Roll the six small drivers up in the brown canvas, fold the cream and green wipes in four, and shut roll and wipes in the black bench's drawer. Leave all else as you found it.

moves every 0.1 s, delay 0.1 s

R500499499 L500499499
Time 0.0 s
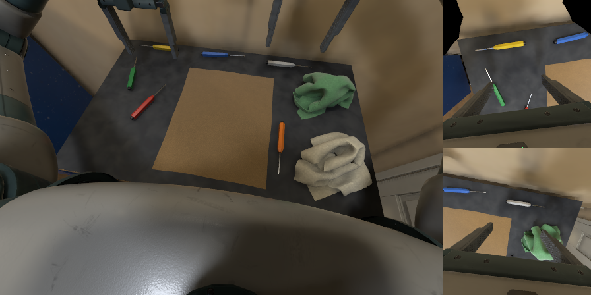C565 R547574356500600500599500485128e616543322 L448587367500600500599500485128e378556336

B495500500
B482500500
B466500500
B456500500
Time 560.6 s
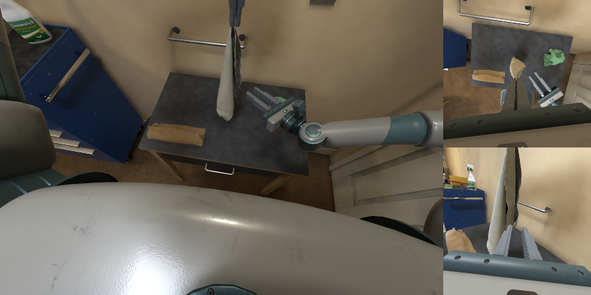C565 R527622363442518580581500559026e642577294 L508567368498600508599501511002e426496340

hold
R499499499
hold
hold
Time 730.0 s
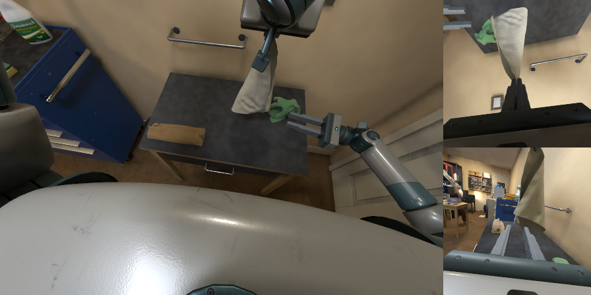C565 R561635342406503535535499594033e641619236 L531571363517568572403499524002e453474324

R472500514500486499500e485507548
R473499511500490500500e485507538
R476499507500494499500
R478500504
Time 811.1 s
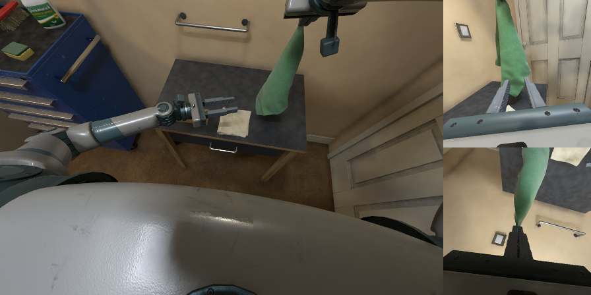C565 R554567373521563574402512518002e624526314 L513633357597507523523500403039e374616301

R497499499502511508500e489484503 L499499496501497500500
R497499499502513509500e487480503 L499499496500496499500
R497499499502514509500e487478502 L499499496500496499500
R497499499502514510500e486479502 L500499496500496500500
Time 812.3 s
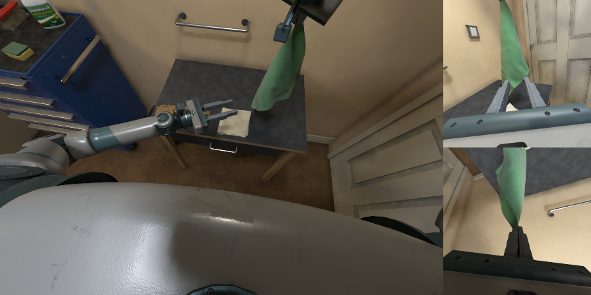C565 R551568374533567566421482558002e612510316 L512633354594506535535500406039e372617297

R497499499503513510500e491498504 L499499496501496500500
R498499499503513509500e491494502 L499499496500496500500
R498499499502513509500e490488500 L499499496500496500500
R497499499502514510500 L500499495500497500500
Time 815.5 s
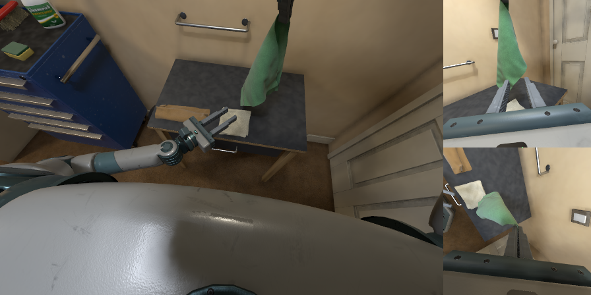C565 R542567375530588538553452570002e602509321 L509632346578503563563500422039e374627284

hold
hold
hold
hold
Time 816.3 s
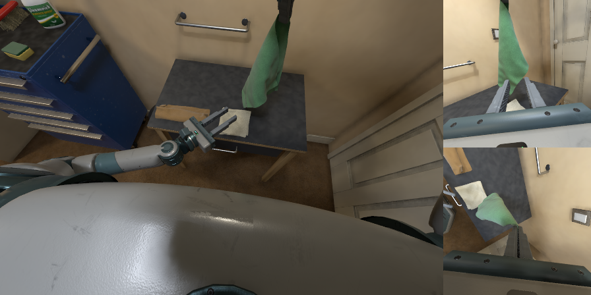C565 R542567375530588538553452570002e602509321 L509633346577503563563500423039e375627284

hold
hold
hold
hold
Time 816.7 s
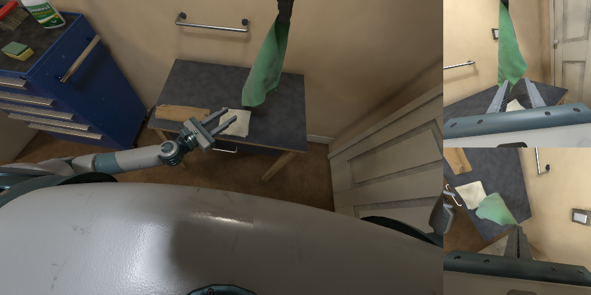C565 R542567375530588538553452570002e602509321 L509633346577503563563500423039e375627284

hold
hold
hold
hold
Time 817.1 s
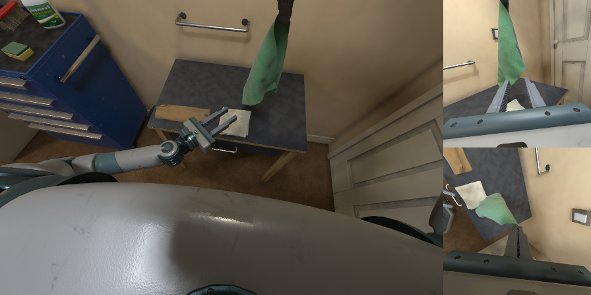C565 R542567375530588538553452570002e602509321 L509633346577503563563500423039e375627284

hold
hold
hold
hold
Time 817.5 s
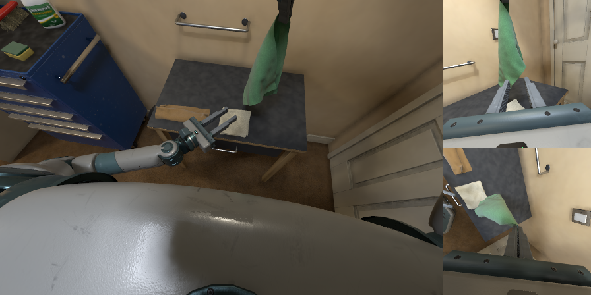C565 R542567375530588538553452570002e602509321 L509633346577503563563500423039e375627284

hold
hold
hold
hold
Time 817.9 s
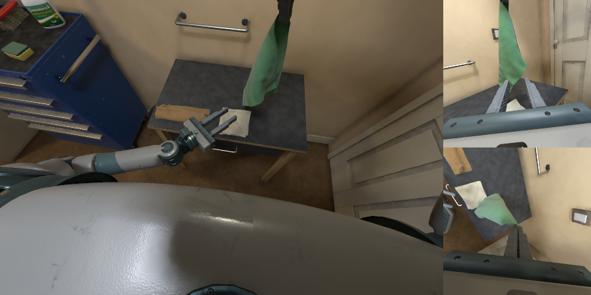C565 R542567375530588538553452570002e602509321 L509633346577503563563500423039e375627284

hold
hold
hold
hold
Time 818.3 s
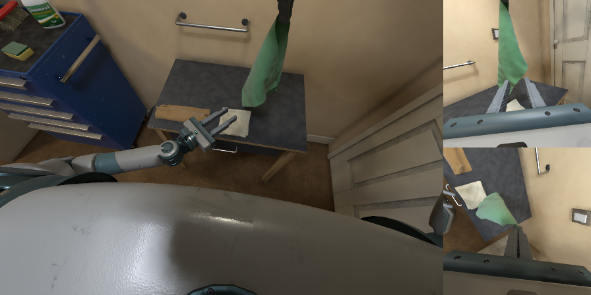C565 R542567375530588538553452570002e602509321 L509633346577503563563500423039e375627284

hold
hold
hold
hold
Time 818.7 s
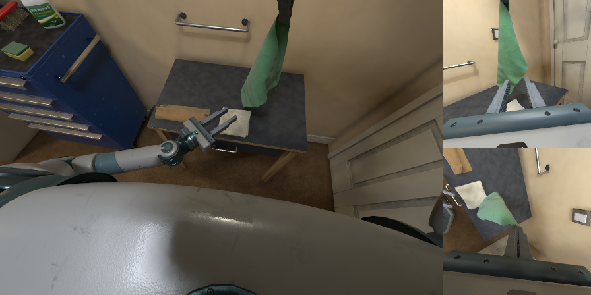C565 R542567375530588538553452570002e602509321 L509633346577503563563500423039e375627284

hold
R500499499500503501500 L501499498
R500499499501505502500 L501499498500499500500
R499499499501508502500 L502499498500498500500e505505497
R499499498502511503500 L503499498500497500500
R499499498502512503500 L504499498500497500500
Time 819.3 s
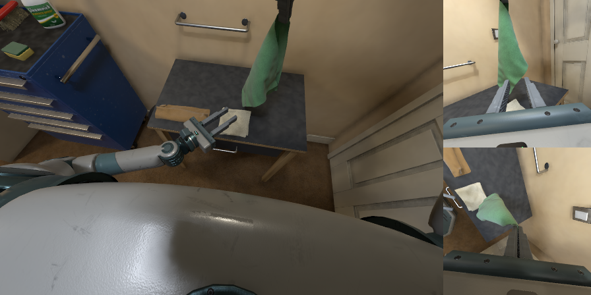C565 R541567375530588537557452567002e601509321 L510633346577503564564500423039e375628283

R499499499502513504500e494496501 L504499497500497500500
R499499499502512504500e493491499 L504500497500497500500
R499499499502512504500e492485496 L504499498500497500500
R499499498502512504500 L504499498501497500500
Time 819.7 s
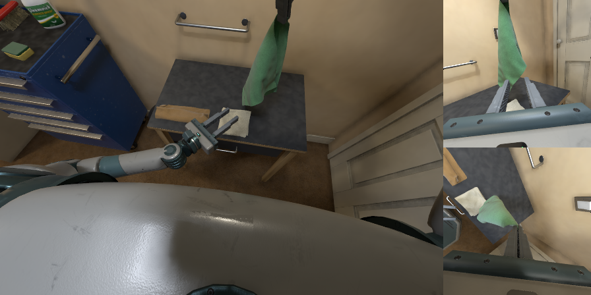C565 R541568375532588534568454557002e599507322 L511633346574503567567500426039e378630282

R499499499502513504500 L504499498501497500500
R499499499502513504500 L504500497500497500500
R500499499502513504500 L504500498500497500500
R499499499502512504500 L504499498500496500500
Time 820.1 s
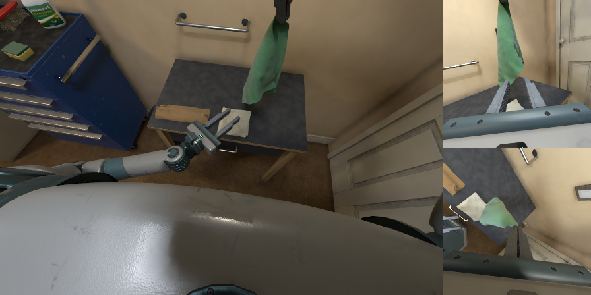C565 R540567376533589531579456543002e596504321 L512633345572503570570500428039e381633281

R499499499502512504500 L504499497
R499499499501512504500 L504499497500497500500
R499499499501513504500 L504499497500497500500
R499499499502513504500e494498502 L504499498500496500500
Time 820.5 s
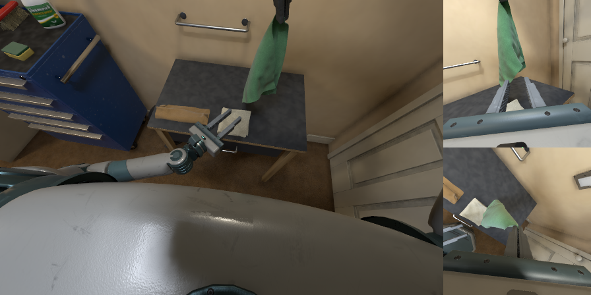C565 R540567376533590529585459532002e595505322 L513633345570503572572500430039e383635280

R499499499502513503500 L503499498
R499499498502512503500 L503499497501497500500
R498499498502512504500 L504499497501497500500
R499499499502512504500 L504499497500497500500
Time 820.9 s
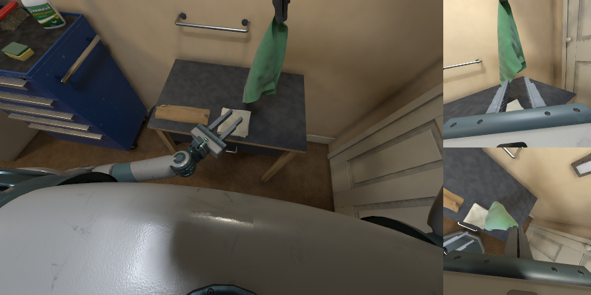C565 R539568376533591525591462517002e593504322 L514633344566502575575500434039e387638278

R499499499502513504500 L504499498500497500500
R499499499502513504500 L504499498500496500500
R499499499502512504500 L504499497
R499499499502512504500 L504499497500497500500
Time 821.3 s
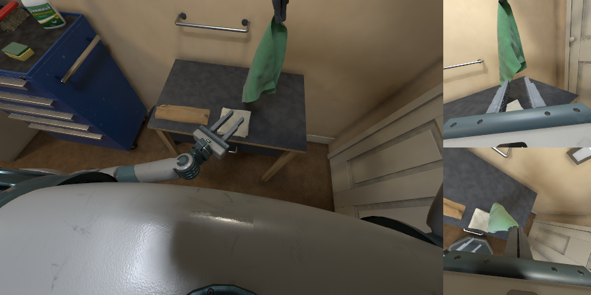C565 R539568376532592522594466502002e593505323 L515633344563502577577500437039e390640277

R499499499502512504500 L503499497500497500500
R498499499502513504500 L504499498500497500500
R499499499502513503500 L503500498501496500500
R499499499501513503500 L504500498
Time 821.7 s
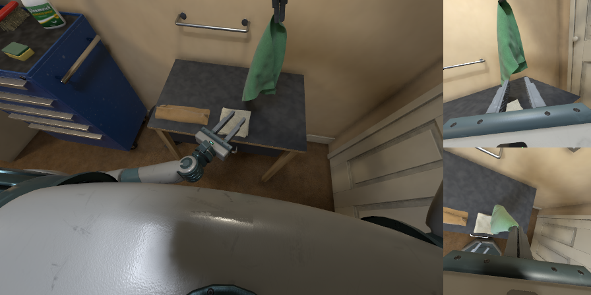C565 R538568376531593519595471488002e592505323 L516633343561502579579500439039e393643276

R499499498501512504500 L504500497500497500500
R498499499502512504500 L504499497500497500500
R499499499502512504500 L503499497500496500500
R499499499502512504500 L503499497
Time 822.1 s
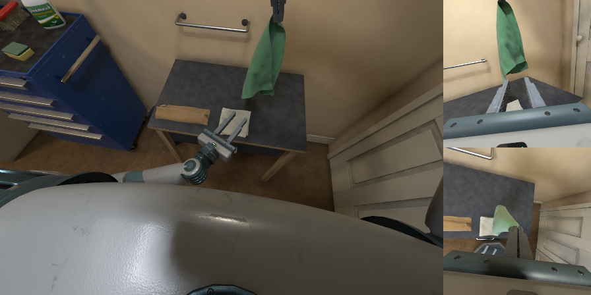C565 R537568376530594516593474475002e592505323 L517633343558502581581500442039e396644274

R499499499502512504500e498499500 L503499498500497499500
R499499499502510503500 L503499498
R499499499501508502500 L502499498500498500500
hold
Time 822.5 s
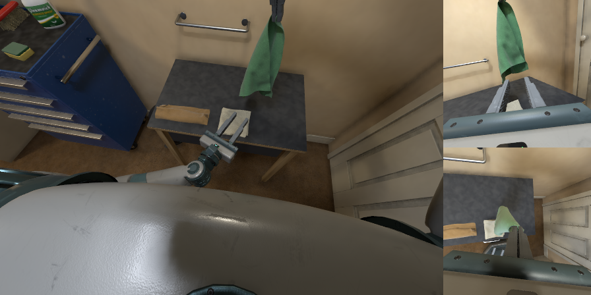C565 R537568376528595514590479462002e591505323 L518633342555502583583500445039e399646273

L501499499
hold
hold
hold
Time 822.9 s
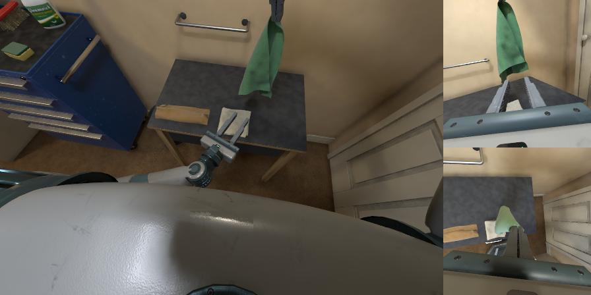C565 R537568376528595514589480459002e591505323 L519633342554502584584500446039e400647272

hold
hold
hold
hold
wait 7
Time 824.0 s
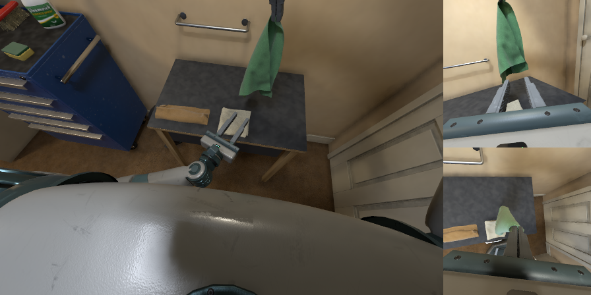C565 R537568376528595514589480459002e591505323 L519633342554502584584500446039e400647272

hold
hold
hold
hold
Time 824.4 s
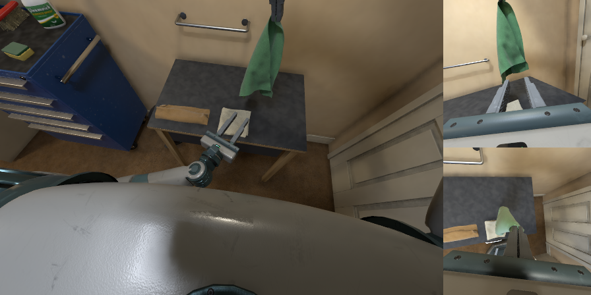C565 R537568376528595514589480459002e591505323 L519633342554502584584500446039e400647272

hold
hold
hold
hold
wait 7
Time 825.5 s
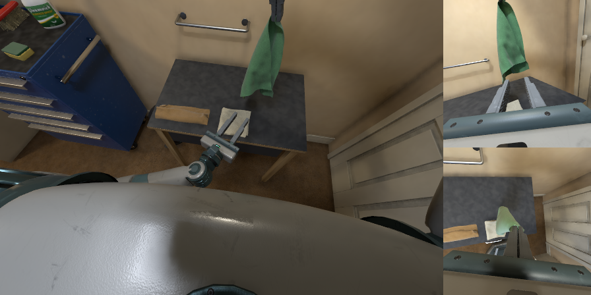C565 R537568376528595514589480459002e591505323 L519633342554502584584500446039e400647272

hold
hold
hold
hold
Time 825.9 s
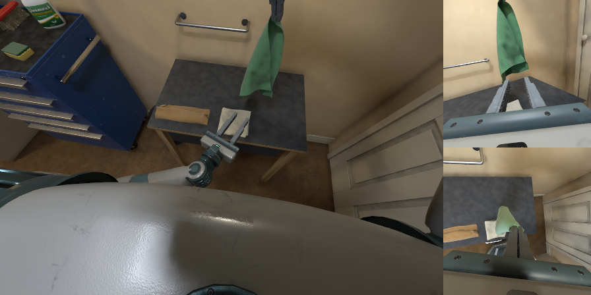C565 R537568376528595514589480459002e591505323 L519633342554502584584500446039e400647272

hold
hold
hold
hold
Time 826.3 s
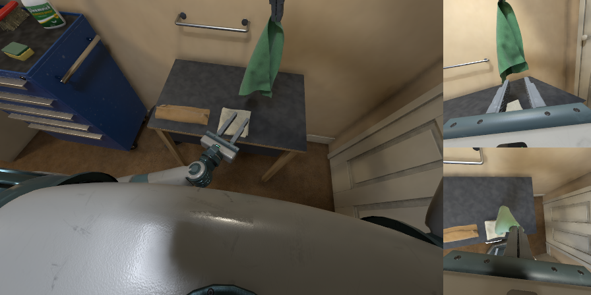C565 R537568376528595514589480459002e591505323 L519633342554502584584500446039e400647272

hold
R500499498501503500500 L501499499501499500500
R499499499501505500500 L502499498501498500500
R499499499500507500500 L503500498500497500500
R498500499500508500500 L504500498500497500500
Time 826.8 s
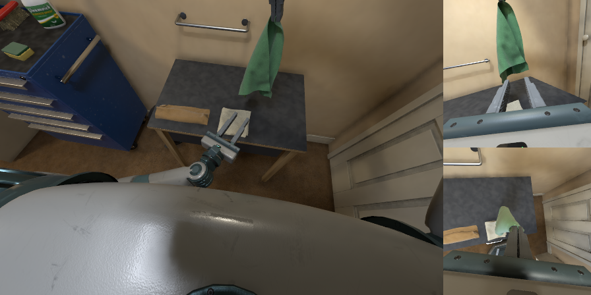C565 R536568376529595513587480456002e591505324 L519633342553502585585500447039e401647272

R498500499500510500500 L504500499500497500500
R498500499500510500500 L504499499500497500500
R498500499500510500500 L504500499500496500500
R498500499500510500500 L504500498501496500500
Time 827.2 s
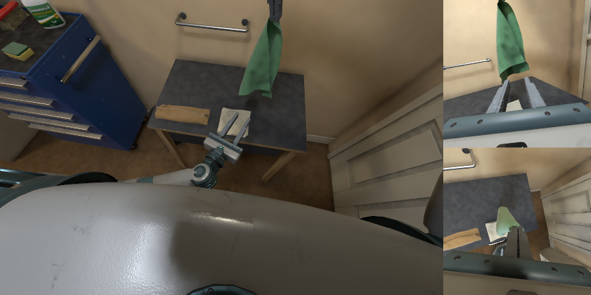C565 R536568376530595509582480446002e588505324 L520633342550502587587500450039e404649270

R498500499501510500500e491497501 L504500498501496500500
R498500499501510500500 L504499498501497500500
R498500499501510500500e490494500 L504499498500497499500
R497499499500511501500 L504499498500497499500
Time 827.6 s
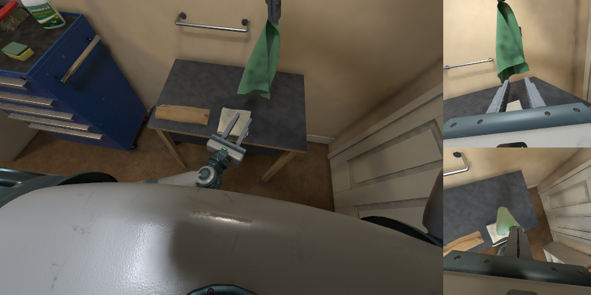C565 R535568376531595506575480437002e585504325 L521633342546501589589501454039e408651268

R498499499500511500500 L504500498500496500500
R498500499500510500500 L504500499500496500497
R498500499500510500500 L505500499500496500500
R498500499500510500500 L504500499500496500500
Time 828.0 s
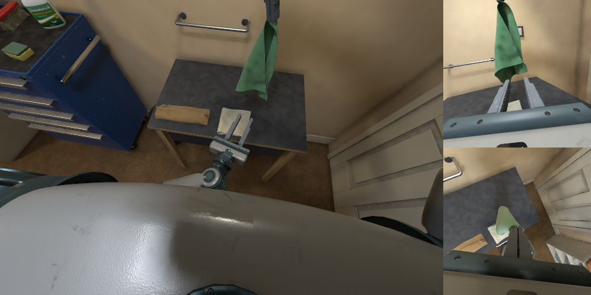C565 R534568377531595502567480428002e583503325 L523633342543501590590500457036e413652266

R498500499500510500500 L504500498500497500500
R498500499500510500500 L504500498500497500500
R498500499501511500500e492499501 L504500498501497500500
R497500499501511500500e491496500 L504499498501496500500
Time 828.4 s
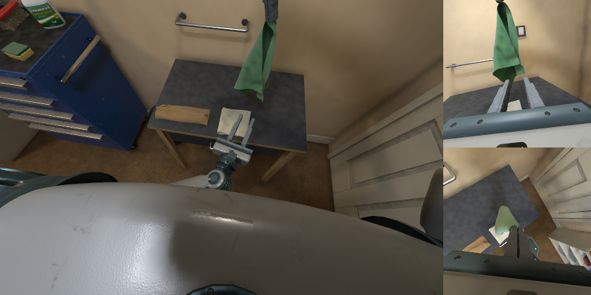C565 R533569377531595498556480420002e580504326 L524633342539501592592500461036e418654264

R497500499501510500500e490494499 L504499498500496500500
R497499499500510500500e490494499 L504499498500496500500
R498499499500510500500 L504500498500496500500
R498499499500510500500 L504500499
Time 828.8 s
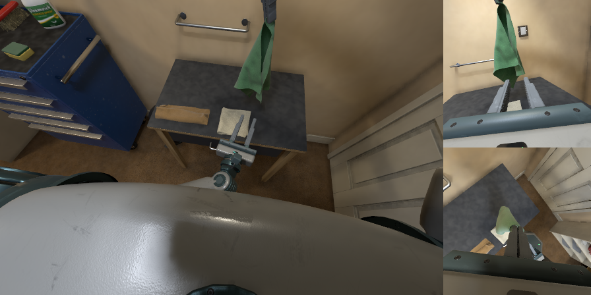C565 R532569377531595495546480414002e577502326 L526634341534501594594500466036e422655262

R498500499500510500500 L504500499500497500500
R498500499500510500500 L504499498501496500500
R498500499500510500500 L504500498501496500500
R498500499500511500500 L504500498500496500500
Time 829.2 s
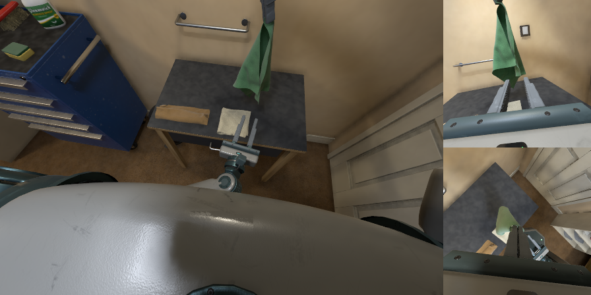C565 R532569377530595491537480409002e575502326 L527634341531500595595500469036e425656260

R497500499500511500500 L504500498500497500500
R497500499500510500500 L504499498500497500500
R498500499501508500500 L503500498500497500500
R499500499501506500500
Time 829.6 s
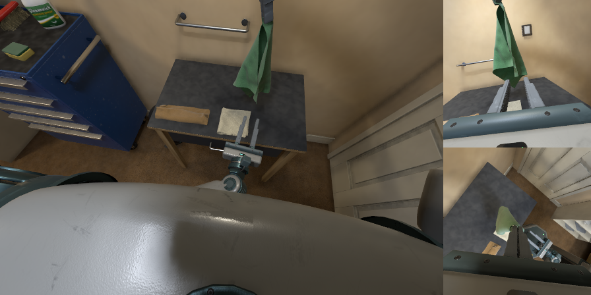C565 R531570377529595488526480406002e573503327 L528634341527500596596500473036e429657259

hold
R500499499500502500500
hold
hold
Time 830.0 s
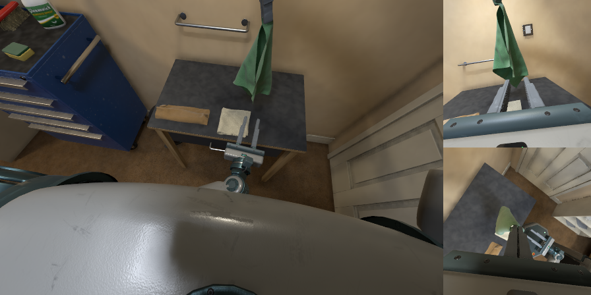C565 R531570377528595487522480404002e573503327 L528634341526500597597500474036e431657258

hold
hold
hold
hold
hold
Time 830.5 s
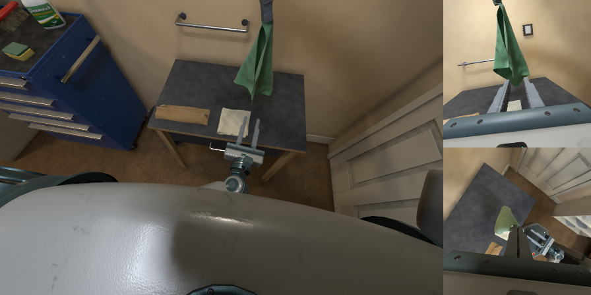C565 R531570377528595487522480404002e573503327 L528634341526500597597500474036e431657258

hold
hold
hold
hold
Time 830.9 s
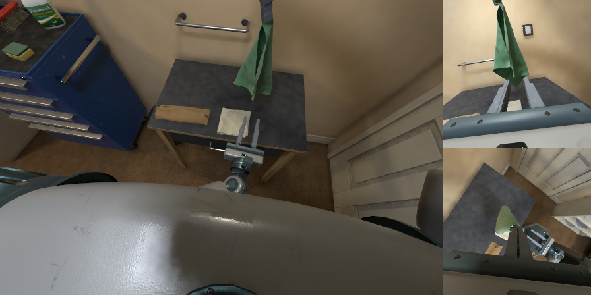C565 R531570377528595487522480404002e573503327 L528634341526500597597500474036e431657258

hold
hold
hold
hold
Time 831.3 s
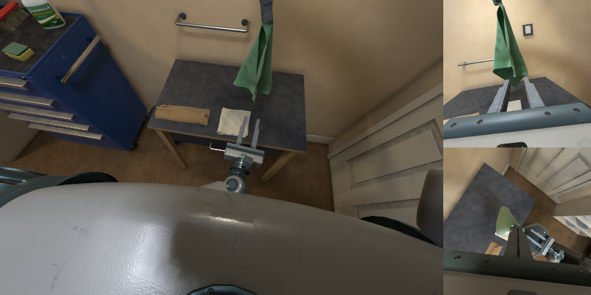C565 R531570377528595487522480404002e573503327 L528634341526500597597500474036e431657258

hold
hold
hold
hold
hold
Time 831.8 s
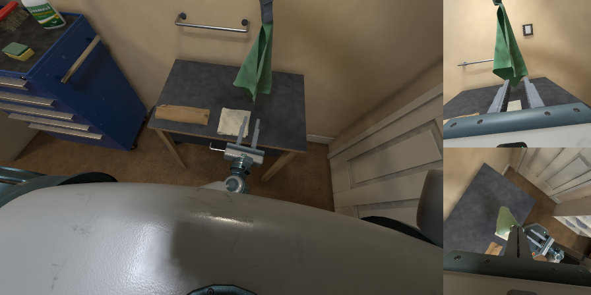C565 R531570377528595487522480404002e573503327 L528634341526500597597500474036e431657258

hold
hold
hold
hold
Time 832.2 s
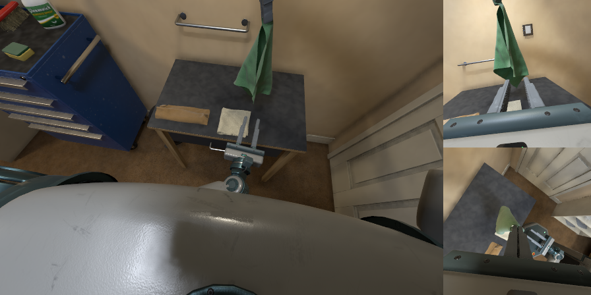C565 R531570377528595487522480404002e573503327 L528634341526500597597500474036e431657258

hold
hold
hold
hold
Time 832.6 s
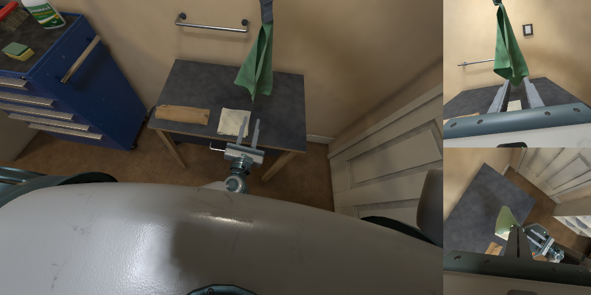C565 R531570377528595487522480404002e573503327 L528634341526500597597500474036e431657258

hold
hold
hold
hold
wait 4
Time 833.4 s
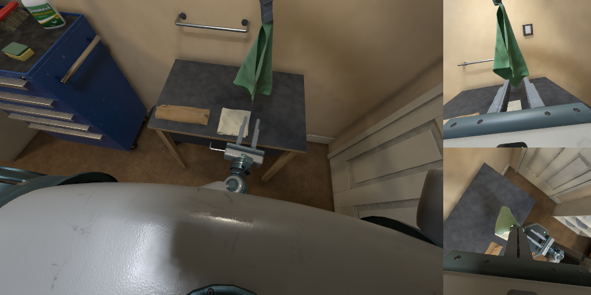C565 R531570377528595487522480404002e573503327 L528634341526500597597500474036e431657258

hold
hold
hold
hold
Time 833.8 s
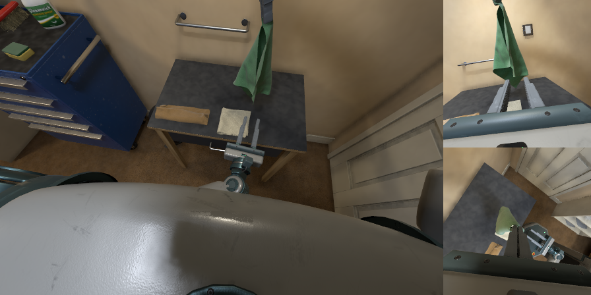C565 R531570377528595487522480404002e573503327 L528634341526500597597500474036e431657258

hold
hold
hold
L501499508500499500497
L502499518500498500495
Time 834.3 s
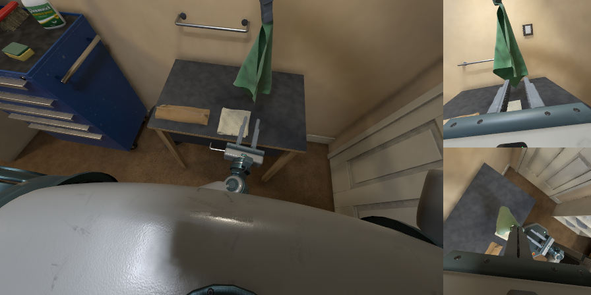C565 R531570377528595487522480404002e573503327 L528634341526500597597500474036e431657258

L503500530501496500500
L504500536501496500500
L504500535500497500500
L504500529500498500500
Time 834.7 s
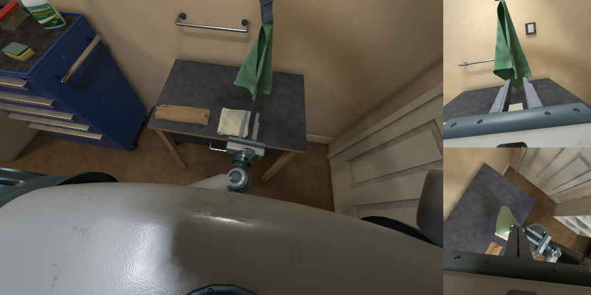C565 R531570377528595487522480404002e573503327 L529634349522499597597500478031e435657263

L503499523
L503499519
L503498517
L503499516
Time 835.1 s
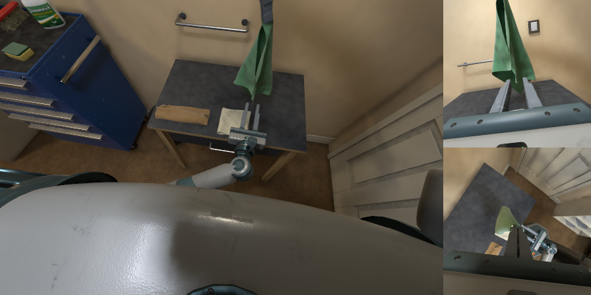C565 R531570377528595487522480404002e573503327 L531635359521499598598500479031e438656269

L504499516
L504499515
L503500512
L502499509
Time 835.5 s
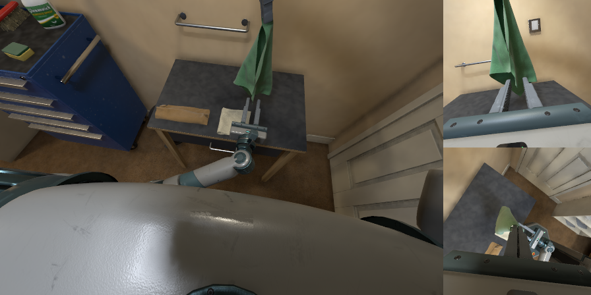C565 R531570377528595487522480404002e573503327 L532635365521499598598500479031e440655273

R499499498 L501499505
L500499502
hold
hold
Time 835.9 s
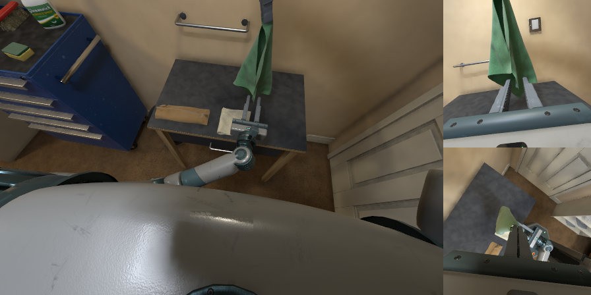C565 R530570377528595487522480404002e573503327 L532635367521499598598500479031e440655274

hold
hold
L500499499500500500489
hold
hold
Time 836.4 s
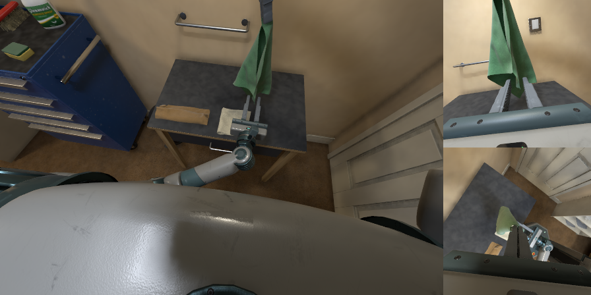C565 R530570377528595487522480404002e573503327 L532635367521500598598500479020e440655274

L500499500
L500499500500500500490
hold
L500499500500500500490
